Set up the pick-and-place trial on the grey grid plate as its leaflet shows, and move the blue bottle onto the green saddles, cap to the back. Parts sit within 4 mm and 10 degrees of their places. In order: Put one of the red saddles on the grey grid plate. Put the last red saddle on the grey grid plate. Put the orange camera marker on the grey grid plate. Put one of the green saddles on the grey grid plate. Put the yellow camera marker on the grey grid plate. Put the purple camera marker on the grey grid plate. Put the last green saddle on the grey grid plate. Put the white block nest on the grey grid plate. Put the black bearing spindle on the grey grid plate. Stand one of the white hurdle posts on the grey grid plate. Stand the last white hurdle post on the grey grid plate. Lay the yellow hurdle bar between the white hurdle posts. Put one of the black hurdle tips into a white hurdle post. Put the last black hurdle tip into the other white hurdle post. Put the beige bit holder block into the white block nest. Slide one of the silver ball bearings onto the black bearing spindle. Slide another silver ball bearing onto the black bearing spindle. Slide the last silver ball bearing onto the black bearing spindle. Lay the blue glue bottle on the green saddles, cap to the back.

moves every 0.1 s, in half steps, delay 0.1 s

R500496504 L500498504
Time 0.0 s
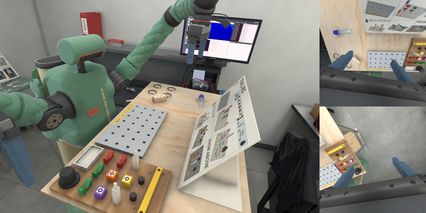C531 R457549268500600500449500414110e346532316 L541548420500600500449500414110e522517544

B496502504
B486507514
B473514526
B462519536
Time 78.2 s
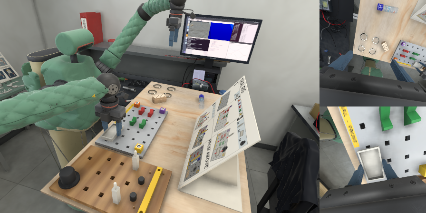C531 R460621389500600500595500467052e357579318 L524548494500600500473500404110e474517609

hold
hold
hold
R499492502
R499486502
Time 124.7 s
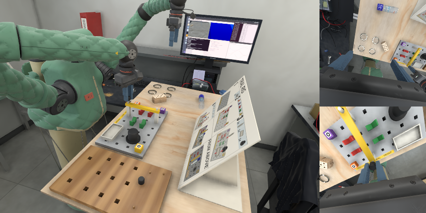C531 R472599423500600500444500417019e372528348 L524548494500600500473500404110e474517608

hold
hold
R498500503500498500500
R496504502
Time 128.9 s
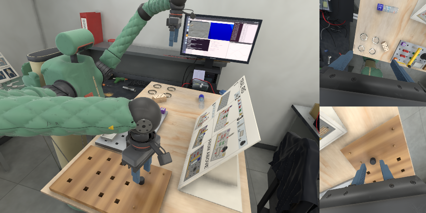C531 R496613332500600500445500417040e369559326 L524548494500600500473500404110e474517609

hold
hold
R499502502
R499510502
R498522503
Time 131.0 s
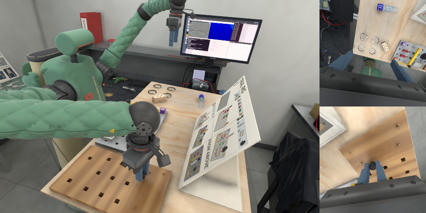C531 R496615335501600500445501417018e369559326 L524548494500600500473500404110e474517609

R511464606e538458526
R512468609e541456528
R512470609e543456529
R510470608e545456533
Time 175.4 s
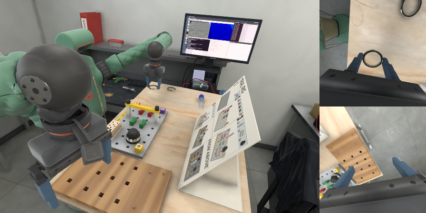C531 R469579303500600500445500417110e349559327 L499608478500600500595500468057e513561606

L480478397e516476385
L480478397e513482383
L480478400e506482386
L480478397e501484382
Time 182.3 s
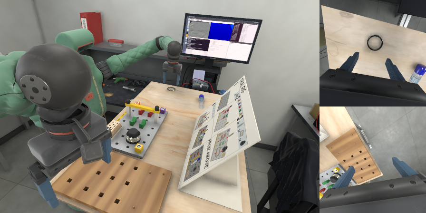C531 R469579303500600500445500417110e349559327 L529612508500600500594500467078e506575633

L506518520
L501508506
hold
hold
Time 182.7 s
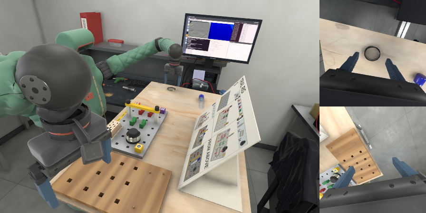C531 R469579303500600500445500417110e349559327 L530616512500600500594500467078e505577635

L497496505
hold
hold
L497504501
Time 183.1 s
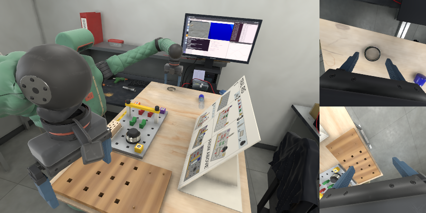C531 R469579303500600500445500417110e349559327 L530616512500600500595500467078e505577635

L497512501
L499528502
L498538503499498502500
L498532503
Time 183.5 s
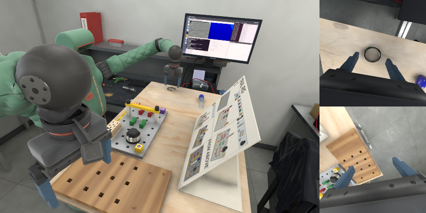C531 R469579303500600500445500417110e349559327 L530620512500600500595500467078e506579635

L498518503500500500500
L496506502
hold
L499498502
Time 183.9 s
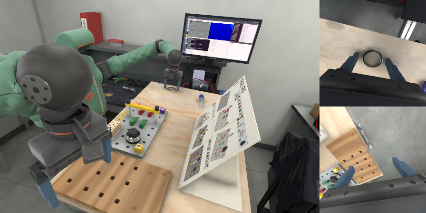C531 R469579303500600500445500417110e349559327 L530625512500600500595500468078e506581636

L501498503500500500468
hold
hold
hold
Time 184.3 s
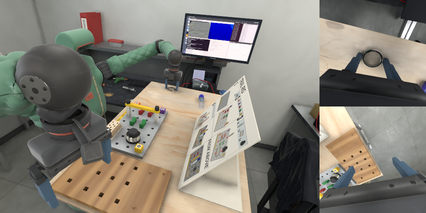C531 R469579303500600500445500417110e349559327 L530625512500600500595500468057e506581636

hold
L496494502
L497486501
L494470491e506482480
L489454476e510470466
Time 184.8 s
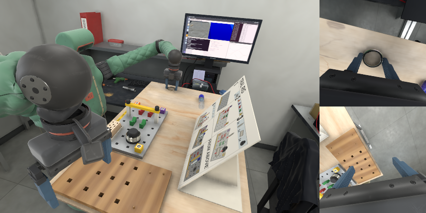C531 R469579303500600500445500417110e349559327 L530624512500600500595500468057e506581635

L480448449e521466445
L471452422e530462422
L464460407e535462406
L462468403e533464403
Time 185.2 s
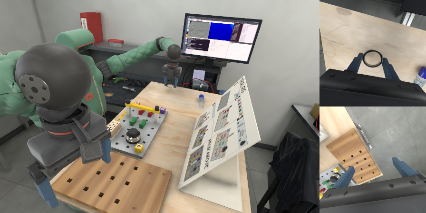C531 R469579303500600500445500417110e349559327 L525613498500600500595500468057e511571620

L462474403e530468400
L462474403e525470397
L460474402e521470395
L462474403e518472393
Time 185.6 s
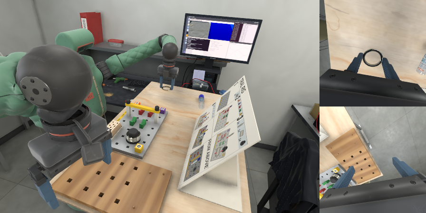C531 R469579303500600500445500417110e349559327 L518609479500600501595501468046e515564605

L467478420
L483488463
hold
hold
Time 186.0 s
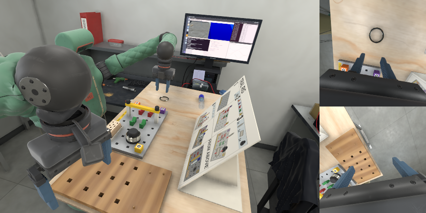C531 R469580302500600500445500417110e349559327 L512605462500600501595501468046e516559589

L499500509500500500532
R497498501 L501504513
L509514534
L519526557498500499500
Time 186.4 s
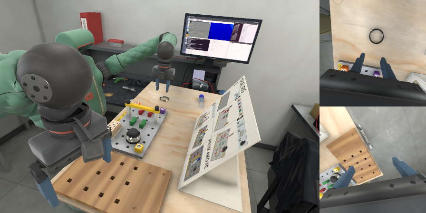C531 R469579303500600500445500417110e349559327 L513606465500600501595501468059e517561592

L520540562
L516544553
L507534530e505522515
L501518510e504510500
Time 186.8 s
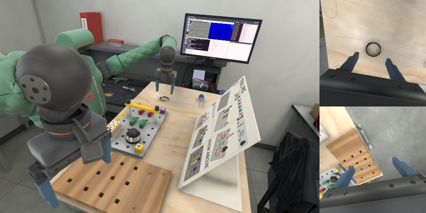C531 R469579303500600500445500417110e349559327 L517613475500600500595500468078e517567601

L496504500
L497500501
hold
hold
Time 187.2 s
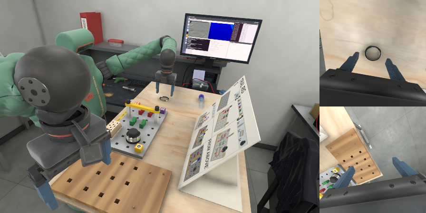C531 R469580302500600500445500417110e349559327 L517616476500600500595500468078e517567603

hold
hold
L499504502
L499512502
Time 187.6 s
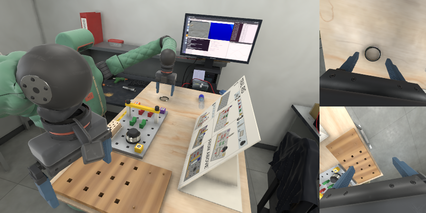C531 R469579303500600500445500417110e349559327 L517616476500600500595500468078e517567603

L499526502
L499538502500502500500
L500532504
L500518504
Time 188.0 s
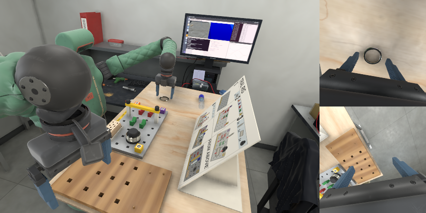C531 R469579303500600500445500417110e349559327 L517622476500600500595500467078e518570602

L498506503
hold
hold
L499496502498500499468
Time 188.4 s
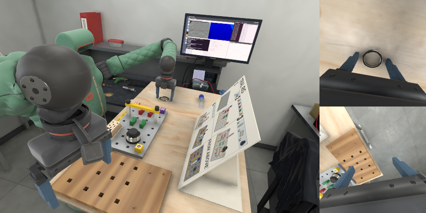C531 R469579303500600500445500417110e349559327 L517625476500600500594500467078e518572603

hold
hold
L498498503
hold
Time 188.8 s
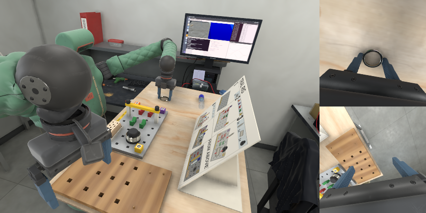C531 R469579303500600500445500417110e349559327 L517625476500600500594499467057e518572603

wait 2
L498492503
L497484501
L497464498e498484485
L494444491e496474476
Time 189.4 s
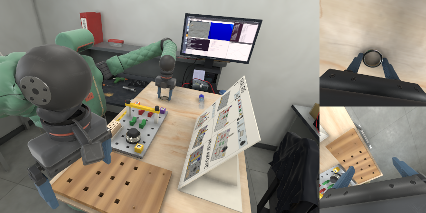C531 R469579303500600500445500417110e349559327 L517623476500600500594500467057e518570602

L485430467e499466452
L475426442e503460428
L469434421e504460408
L464450411e506468397
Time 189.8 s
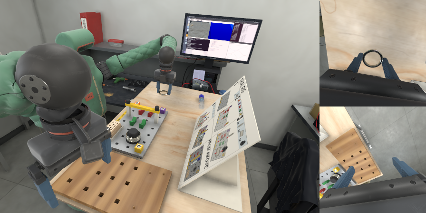C531 R469579303500600500445500417110e349559327 L515610469500600500594499467057e517563595

L461464404e505474392
L460470402e502476385
L461472400e497480385
L460472399e493482384
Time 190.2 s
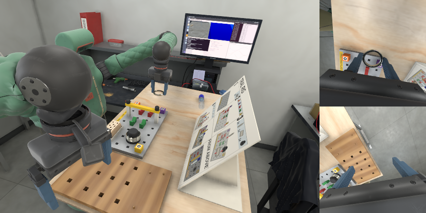C531 R469579302500600500445500417110e349559327 L507602448500600500594500467057e517555574

L459474401e487486385
L460474402e484488386
L460474402e480490386
L459472401e475492382
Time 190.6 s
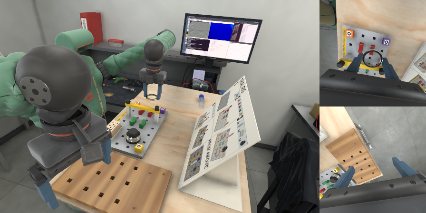C531 R469579302500600500445500417110e349559327 L499597425500600500594500467057e513550551

L460474402e470496386
L460476402e466498386
L460484402e462504384
L461500404e464514388
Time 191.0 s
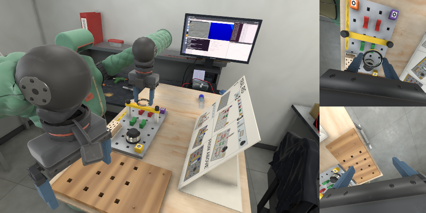C531 R469579302500600500445500417110e349558327 L489591400500600500594500467057e504547523

L465532414e472528397
L473560434e484538417
L484572462e497542444
L493566489
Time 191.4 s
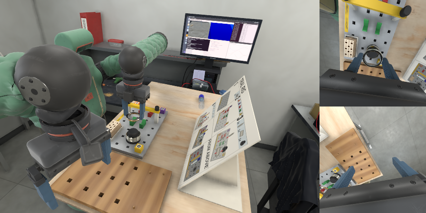C531 R469579302500600500445500417110e349558327 L482600382500600500594500467057e501552508

L499542502
L500518504
L496504502
L496500502
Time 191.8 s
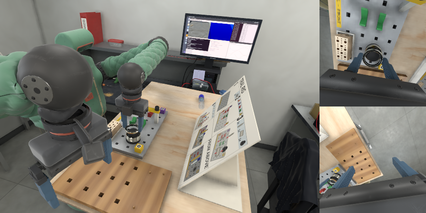C531 R469579303500600500445500417110e349558327 L483608381500600500594499467057e502554507

hold
hold
hold
hold
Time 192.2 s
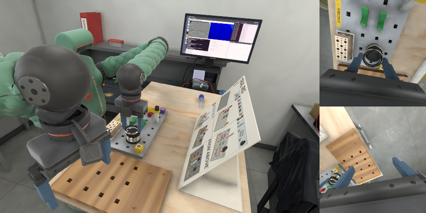C531 R469579302500600500445500417110e349558327 L482609381500600500594499467057e502555507

hold
L498496503
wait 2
L502500504501498503500
L504502505
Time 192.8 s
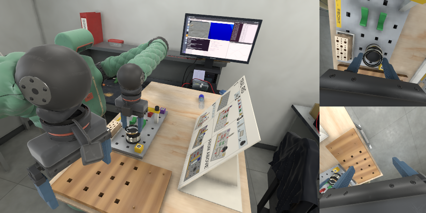C531 R469579303500600500445500417110e349558327 L482609381500600500594499467057e502555507

L502508504
L501510503
L498512503
L498510503
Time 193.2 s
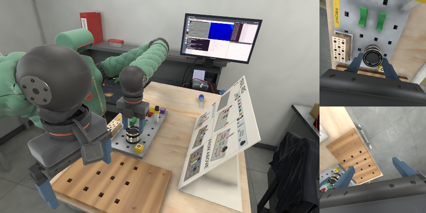C531 R469579303500600500445500417110e349558327 L483611381499600500595501468057e503556507

L498510503
L498510503
L498506503
hold
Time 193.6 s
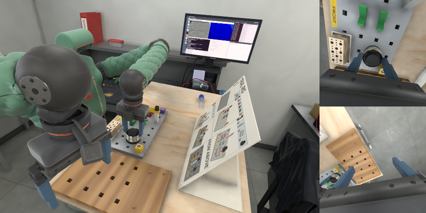C531 R469579303500600500445500417110e349558327 L483614381499600500595501468057e504557507

hold
L498498503500500500500
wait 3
L498496503
hold
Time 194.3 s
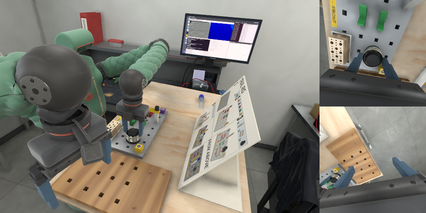C531 R469579303500600500445500417110e349558327 L483614381500600500595500468057e504557507

hold
hold
L498496503500500500512
hold
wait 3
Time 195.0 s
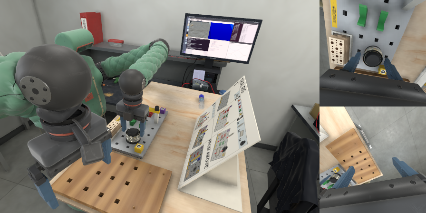C531 R469579303500600500445500417110e349558327 L483613381500600500595500468069e504557507

hold
L501496503
L502478504
L503454507
L511432516
L526422530500498500484
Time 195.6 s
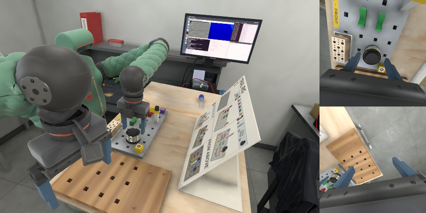C531 R469579303500600500445500417110e349558327 L484609382500600500595500468069e503555508

L545430549
L563448566500496500500
L572472574500496500500
L575490576500496500500e527508555
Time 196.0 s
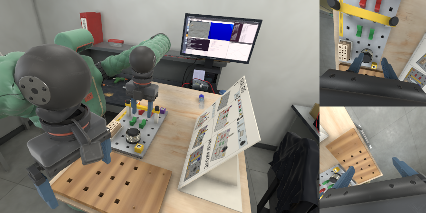C531 R469579303500600500445500417110e349558327 L493595391500600500595500469053e505551518

L575500576
L573502575500498500500
L572504574500496500500
L572506576
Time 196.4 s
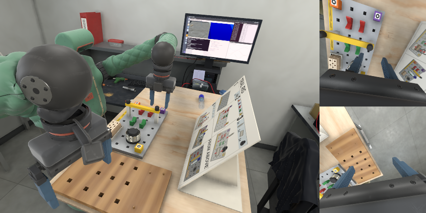C531 R469579303500600500445500417110e349558327 L510595407499600500596500471053e511552534

L576506579500496500500
L574506577e518518549
L573506575501496498500
L573504575
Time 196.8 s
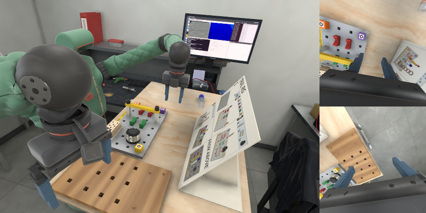C531 R469579303500600500445500417110e349559327 L528597425499600500597501474053e517556553

L573504575500498500500
L574506577500496500500
L574506577
L574506577500496500500e509520539
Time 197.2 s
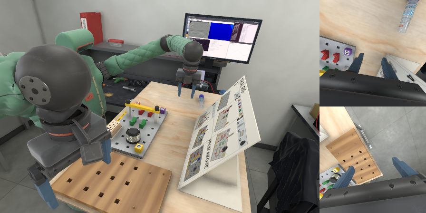C531 R469579303500600500445500417110e349559327 L543599439500600500597500477053e519560563

L572508574500496500500e507518533
L572510574e509522531
L570522573501498498500
L568534569
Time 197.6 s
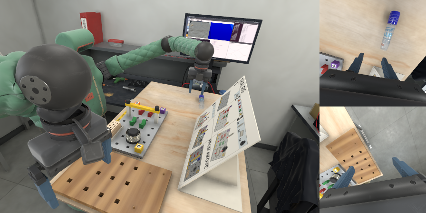C531 R469579303500600500445500417110e349559327 L559601455499600500598501479053e520563575

L551544554500498500500
L531552534
L510540514
L501524506
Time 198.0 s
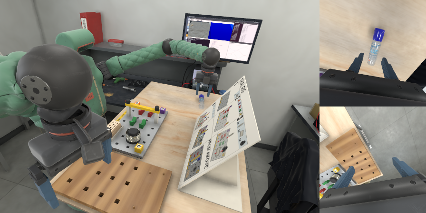C531 R469579303500600500445500417110e349559327 L571611466499600500598501480053e522570583

L498508503
hold
L498496503
hold
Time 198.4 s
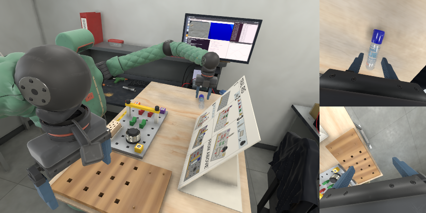C531 R469579302500600500445500417110e349559327 L571614466499600500598501480053e523572584

hold
hold
hold
L496496500
hold
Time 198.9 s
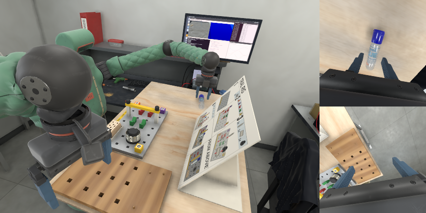C531 R469579303500600500445500417110e349559327 L571614466499600500598501480053e523571584

hold
L498498503
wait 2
L501504503
L501512503
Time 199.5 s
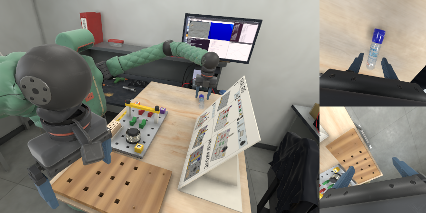C531 R469579303500600500445500417110e349559327 L571614466499600500598500480053e523571583

L501530503
L501542503501500498500
L501536503e509518486
L499520502e506512487
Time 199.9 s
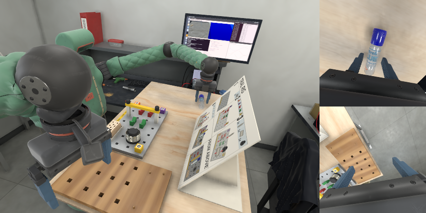C531 R469579303500600500445500417110e349559327 L571622466500600501598500480053e524574584

Le504508486
L498500503
hold
L498498503500500500468
hold
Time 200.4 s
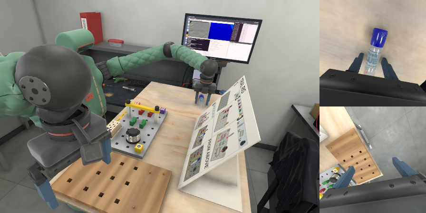C531 R469579303500600500445500417110e349559327 L571624466500600501598500480053e524575584

hold
hold
hold
hold
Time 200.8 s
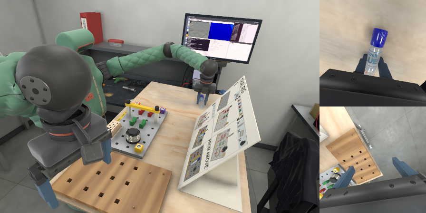C531 R469579303500600500445500417110e349559327 L571624466500600501598500480031e524575584

L499496502
L499492502
L496484502
L486472496498502499500
L472460485498506499500
L449456468500516500500
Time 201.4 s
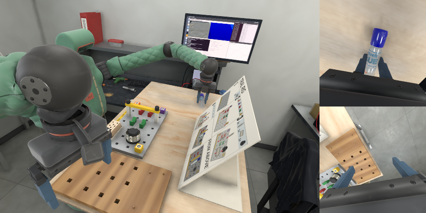C531 R469579303500600500445500417110e349559327 L571621465500600500598500480031e524574584

L432458457500524500500
L429464455500532500500
L432468457499538502500e500488455
L437472461499538502500
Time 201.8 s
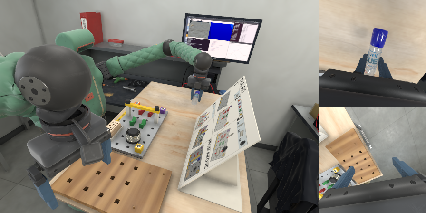C531 R469579302500600500445500417110e349559327 L556612455501600500592499460031e522569577

L439472462500538500500
L439472462500538500500
L439470462500538500500
L437472461500538500500
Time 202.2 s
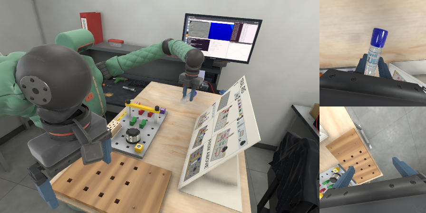C531 R469579303500600500445500417110e349559327 L545607447500600500579500438031e522567572

L439472462500538500500
L439472462499538502500
L440472464499538502500
L438472463500538500500e496492443
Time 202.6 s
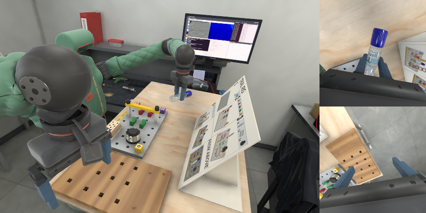C531 R469579302500600500445500417110e349559327 L532602438500600500558500418031e522565564

L439472462500538500500e494490442
L437472461500538500500
L439474462500538500500
L441474463500538500500
